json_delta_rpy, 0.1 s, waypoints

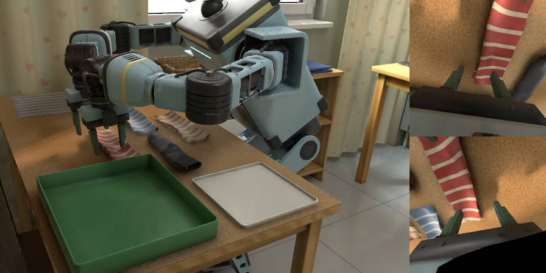R 543 73 43, -7 0 -100, 98 16 -7, 69. L 518 209 38, -8 0 -100, -98 -15 8, 60. Base. Camera 679 1203 506, -37 -84 -40, -92 38 5

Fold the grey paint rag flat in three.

{"right": {"position": {"x": 9.3, "y": -27.0, "z": 17.8}, "rotation": {"roll": -0.1, "pitch": 0.6, "yaw": 0.0}, "grip": 0.71}, "left": {"position": {"x": -0.1, "y": -0.3, "z": 0.1}, "rotation": {"roll": 0.0, "pitch": 0.3, "yaw": 0.0}}, "base": {"forward": -0.6, "left": 0.1, "turn_left": 0.0}}
